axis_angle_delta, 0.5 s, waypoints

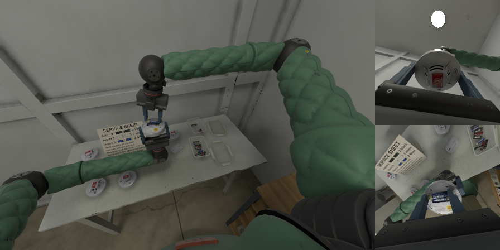R 589 -5 408, 5 18 -98, -33 -92 -18, 48. L 568 -1 378, 0 -1 100, 0 -100 -1, 99. Base. Head -17 42. Camera 144 -25 758, 70 -22 -68, -29 -96 0

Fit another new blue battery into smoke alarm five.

right position: 0.0 0.0 0.0; rotation: -0.99 0.13 0.02 0.9; gripper: 5.9
left position: 0.0 0.1 0.0; rotation: -0.99 0.15 -0.01 0.4; gripper: 8.9
base: 0.0 0.0 0.0
head: 0.1 0.0
